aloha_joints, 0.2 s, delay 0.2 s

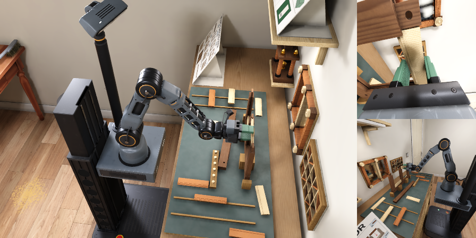R joints -3 16 127 3 -53 -92, 600 20 252, 100 1 0, 0 -1 100, 35. Torso joints 502. Base. Camera 477 -956 1322, -13 68 -72, 99 16 -3
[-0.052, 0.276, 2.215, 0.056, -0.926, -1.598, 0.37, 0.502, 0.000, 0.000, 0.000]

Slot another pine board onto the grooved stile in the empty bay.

[-0.052, 0.300, 2.219, 0.055, -0.954, -1.597, 0.29, 0.502, 0.000, 0.000, 0.000]
